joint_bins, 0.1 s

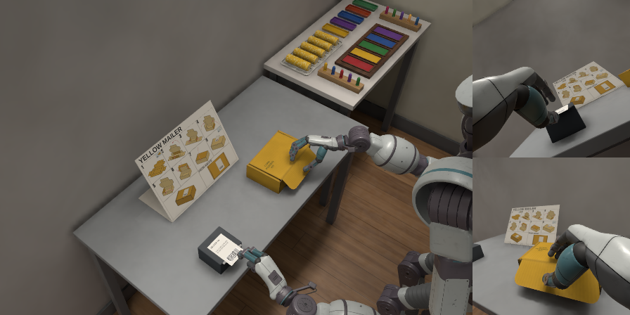R joints 25 19 -22 120 27 -45 33, 634 13 97, 25 65 -72, 93 4 36, 48, tips 21 25 153, 30 91 155, 7 95 154. L joints -2 12 37 114 107 -33 -76, 526 501 106, 84 -11 -53, -53 2 -85, 27, tips 22 -35 154, 30 -82 155, 6 -82 155. Torso joints 485. Base. Camera 62 1144 1528, 41 -52 -75, -78 -62 0

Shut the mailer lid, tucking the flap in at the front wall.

128 128 128 128 128 128 128 98 128 128 128 128 128 128 128 128 128 129 128 127 126 130 128 125 58 128 128 128 128 128 128 128 128 128 128 128 128 128
